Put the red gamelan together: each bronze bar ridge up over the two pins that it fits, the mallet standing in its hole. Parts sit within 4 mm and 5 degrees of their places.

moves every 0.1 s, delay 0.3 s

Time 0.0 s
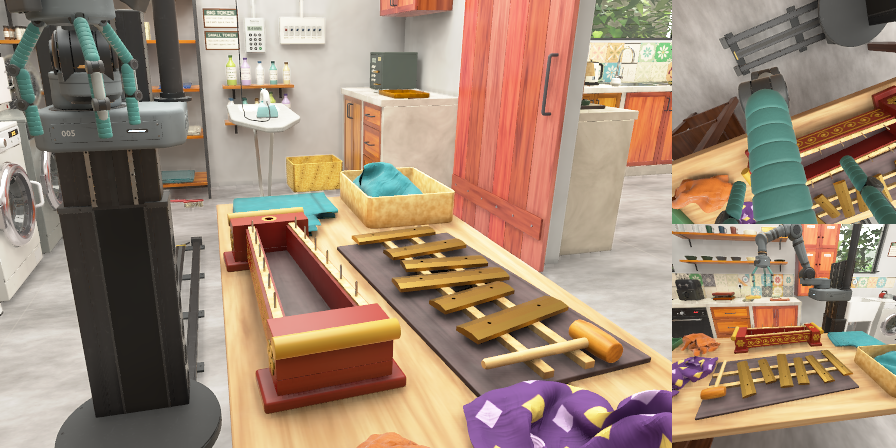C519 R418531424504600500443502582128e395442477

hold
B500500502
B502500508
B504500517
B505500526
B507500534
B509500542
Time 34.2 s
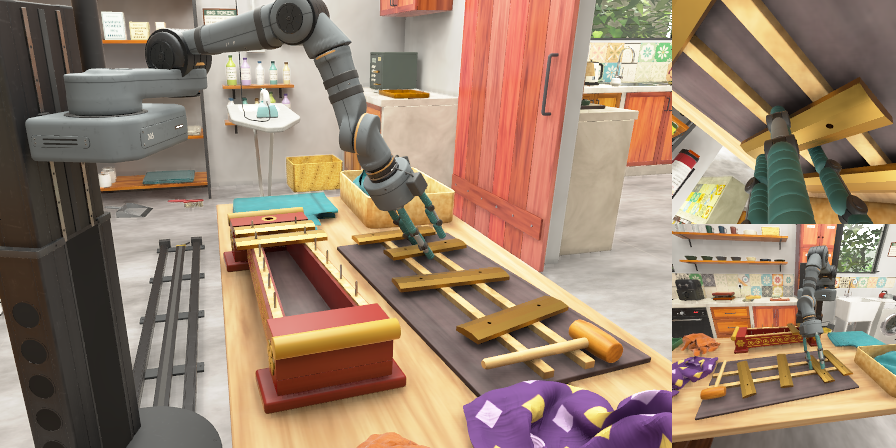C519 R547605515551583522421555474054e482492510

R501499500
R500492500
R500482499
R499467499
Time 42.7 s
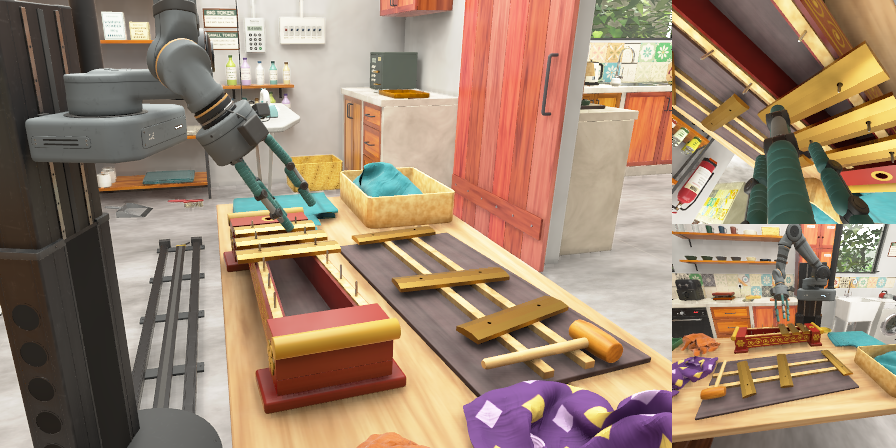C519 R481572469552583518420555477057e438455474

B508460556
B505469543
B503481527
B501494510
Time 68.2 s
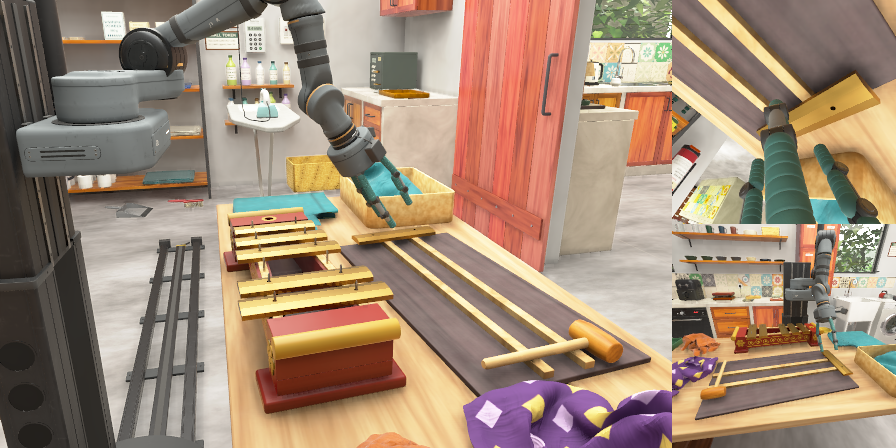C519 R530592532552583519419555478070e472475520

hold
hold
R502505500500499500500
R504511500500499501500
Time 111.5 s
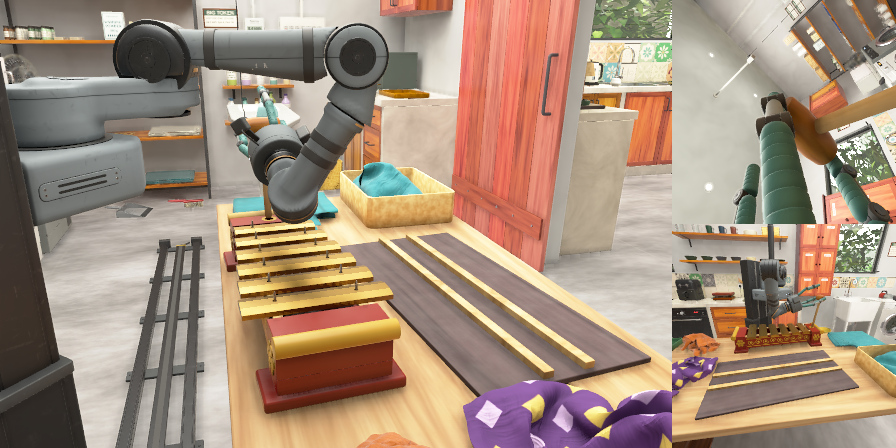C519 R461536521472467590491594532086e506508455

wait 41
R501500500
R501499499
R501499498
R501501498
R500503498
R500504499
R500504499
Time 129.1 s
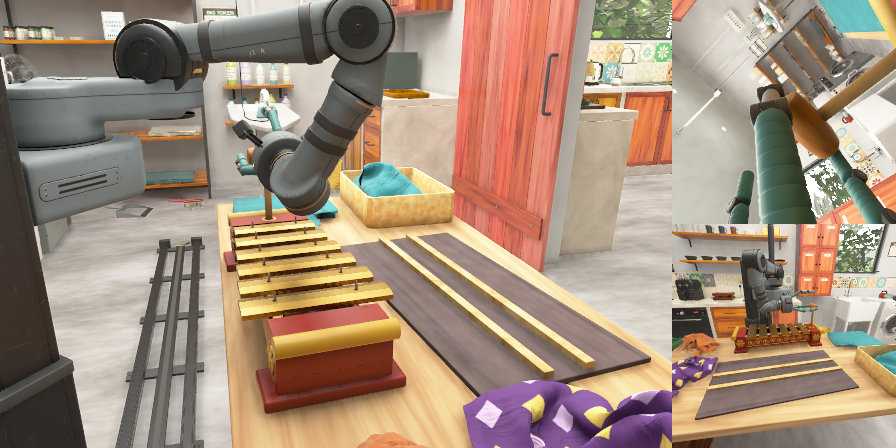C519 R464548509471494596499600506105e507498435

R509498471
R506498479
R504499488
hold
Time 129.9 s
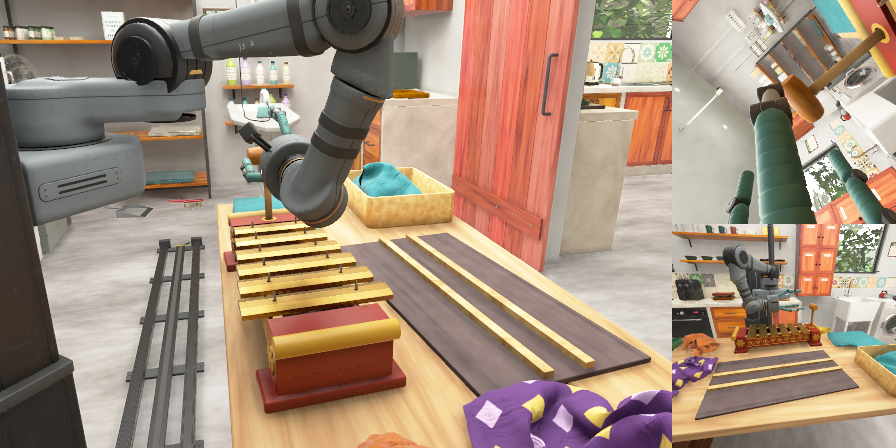C519 R469547492471494596499600506104e506495416

hold
hold
hold
hold
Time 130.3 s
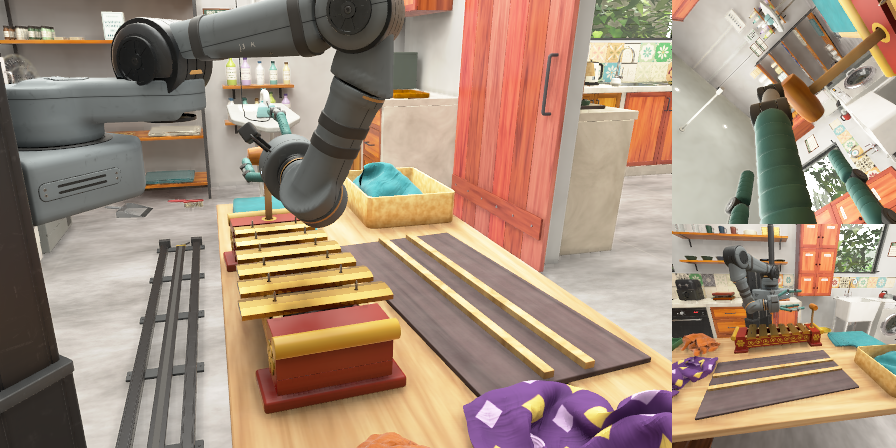C519 R469547492471494596499600506104e506495416

hold
hold
hold
hold
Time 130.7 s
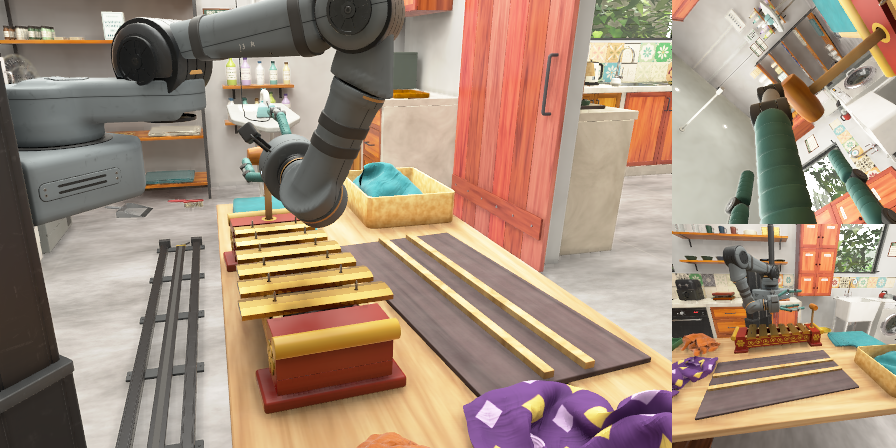C519 R469547492471494596499600506105e506495416

done
